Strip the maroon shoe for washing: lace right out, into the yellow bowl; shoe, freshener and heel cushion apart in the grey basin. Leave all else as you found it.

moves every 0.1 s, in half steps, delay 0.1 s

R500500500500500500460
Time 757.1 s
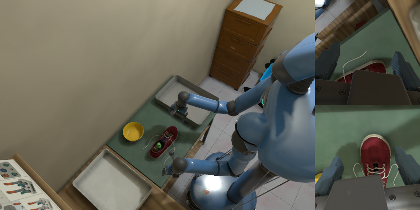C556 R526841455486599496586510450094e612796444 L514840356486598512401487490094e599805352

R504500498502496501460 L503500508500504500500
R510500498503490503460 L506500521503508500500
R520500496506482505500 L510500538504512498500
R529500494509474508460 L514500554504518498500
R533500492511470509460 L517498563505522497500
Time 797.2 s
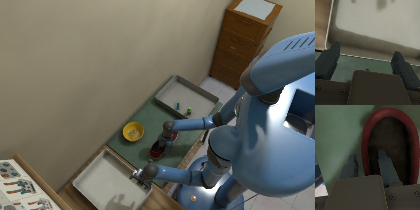C556 R502865402484594469422507562038e590802426 L465837342466594501417469547093e561806338

hold
hold
hold
hold
R501486501
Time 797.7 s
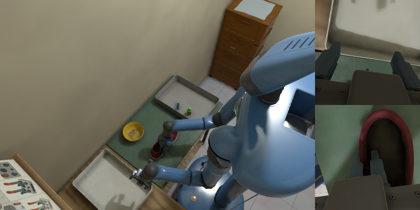C556 R502864402484594468422508562015e590802426 L465837342466594501417469547093e561806338

R501466501
R499436501
R500410500
R501396504
R505398514501504501500
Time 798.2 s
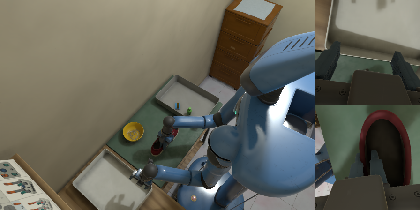C556 R502846402484594469422507562014e591802427 L465837342466594501417469547093e561806338

R515422547500516500500
R527452580501526499500
R534480595501532499500
R535494600500536500500
R533500598500538500500
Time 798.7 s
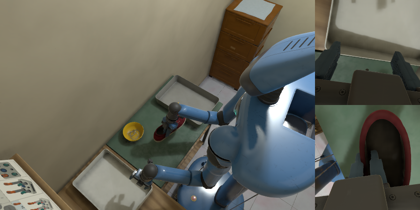C556 R509834423476593473440508580014e599804430 L465837342466594501417469547093e561806338

R532500597503538500500
R532500594503536500500
R532500594501536499500
R531500595501538499500
R532500594501538499500
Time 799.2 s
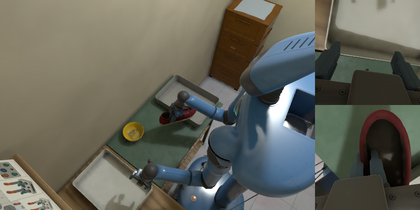C556 R518834449469593483472508596014e607805432 L465837342466594501417469547093e561806338

R531500593501536499500
R531500593501536499500
R531500593501536499500
R531498593503536497500
R531498593503538497500
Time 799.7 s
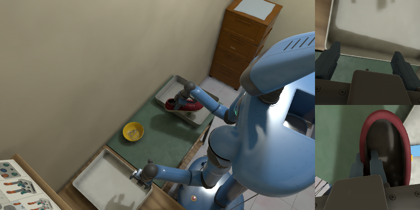C556 R526834475465594495506508599014e609805434 L465837342466594501417469547093e561806338

R532500594501538499500
R534500595501536499500
R532498597501536499500
R532500597501536499500
R532506597501536499500
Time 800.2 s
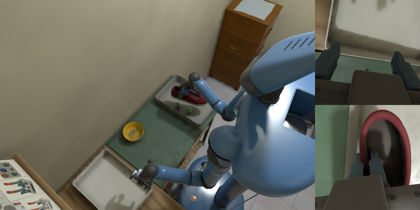C556 R535835502466594507540508591014e606804441 L465837342466594501417469547093e561806338

R532522594501534499500
R531540584501530499500
R522564557501522499500
R511586528501512499500
R504590510
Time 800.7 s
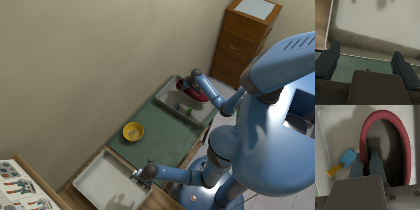C556 R542850521468593515561508579014e605803446 L465837342466594501417469547093e561806338

R501580499
R499558496
R499536496
R500516497
hold
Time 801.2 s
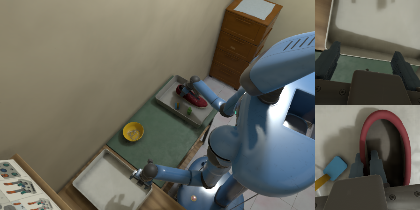C556 R542863521468593516561507579014e605803446 L465837342466594501417469547093e561806338

hold
R501504499499500499524
hold
hold
hold
hold
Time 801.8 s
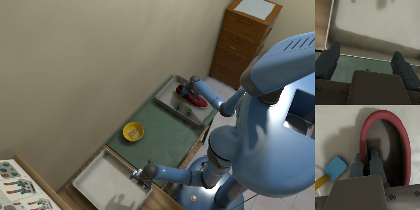C556 R542864521469594515561508579026e605803446 L465837342466594501417469547093e561806338

hold
hold
hold
R503490497
R507476496
R516458493
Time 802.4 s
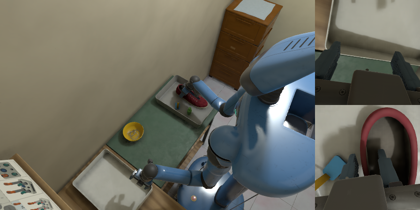C556 R542862520469594515561507579038e606803445 L465837342466594501417469547093e561806338

R524434491
R537418492
R555418500
R568424507500500500500
R572430511
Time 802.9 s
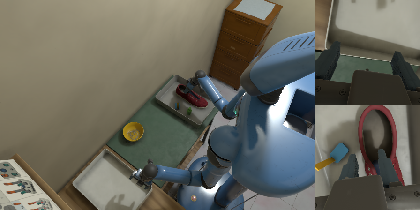C556 R553843519469594516561507579038e610804442 L465837342466594501417469547093e561806338

R561444511
R541462508
R523480506
R508492503
hold
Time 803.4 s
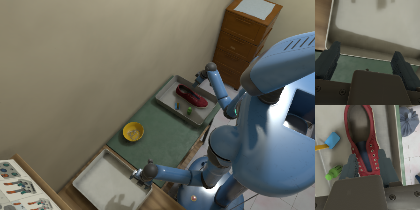C556 R565832521469594516561507579038e612804443 L465837342466594501417469547093e561806338

hold
hold
hold
hold
hold
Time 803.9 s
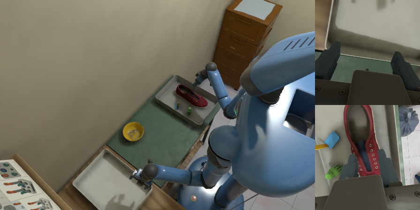C556 R565832521469594515561507579038e611804443 L465837342466594501417469547093e561806338

hold
hold
hold
hold
hold
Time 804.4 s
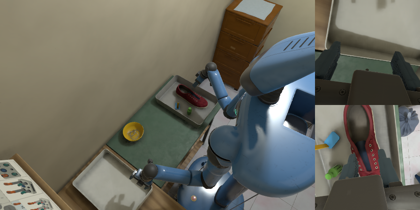C556 R565832521469594515561507579038e611804443 L465837342466594501417469547093e561806338

done
